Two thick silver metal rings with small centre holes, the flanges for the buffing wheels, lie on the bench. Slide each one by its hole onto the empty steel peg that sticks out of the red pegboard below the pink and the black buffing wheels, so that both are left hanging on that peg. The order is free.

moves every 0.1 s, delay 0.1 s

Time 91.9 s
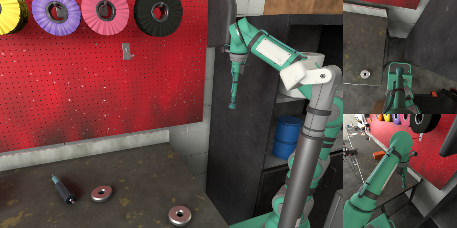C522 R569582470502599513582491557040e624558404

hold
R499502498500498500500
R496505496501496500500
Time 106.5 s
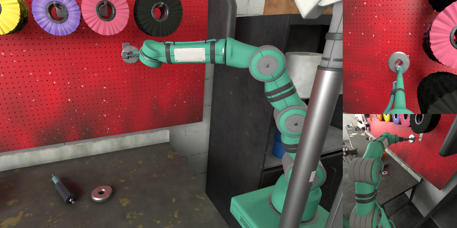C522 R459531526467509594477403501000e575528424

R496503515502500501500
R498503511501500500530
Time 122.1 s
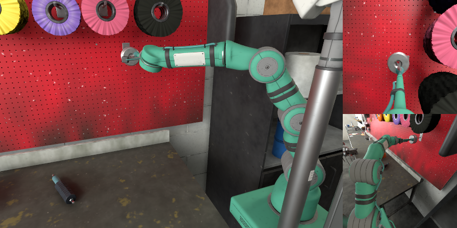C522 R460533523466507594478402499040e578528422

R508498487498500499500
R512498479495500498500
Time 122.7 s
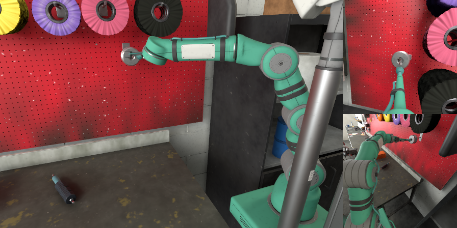C522 R467534508467522592473405514040e587523416

R515519466486501495500
R512522473488501496500
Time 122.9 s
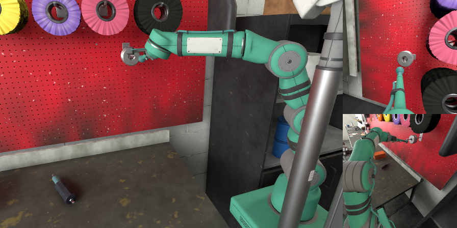C522 R470537499468533589470408523040e590522414

R509521479490500496500
R507515486492500497500
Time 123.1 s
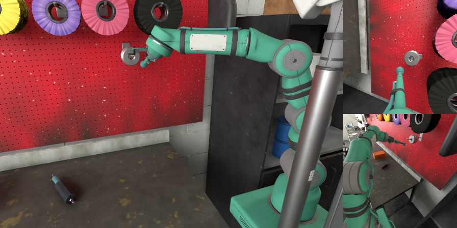C522 R472543494469541586467411530040e591522414

R505508492495500498500
R503503497
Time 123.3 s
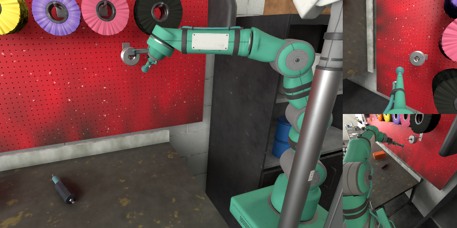C522 R474546491470546584465413535040e592522413

R501500499499500500500
hold
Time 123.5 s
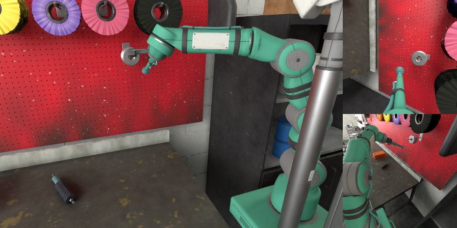C522 R474546490470547583465414536040e592522413

R501499501
hold
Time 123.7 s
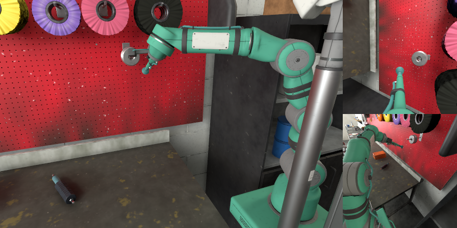C522 R474546490470547583465414536040e592522413

hold
hold
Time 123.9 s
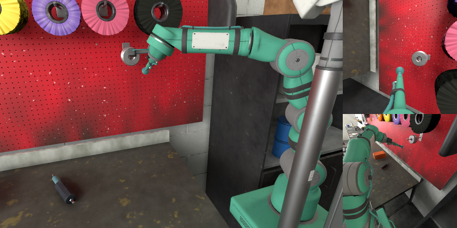C522 R474546490470547583465414536040e592522413

hold
hold
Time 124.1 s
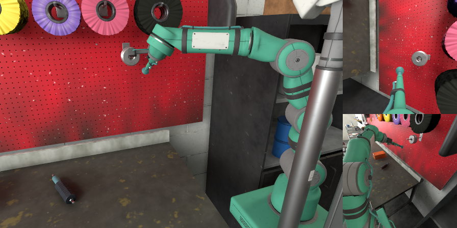C522 R474546490470547583465414536040e592522413

hold
hold
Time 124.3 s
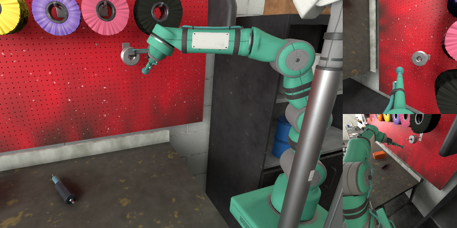C522 R474546490470547583465414536040e592522413

done
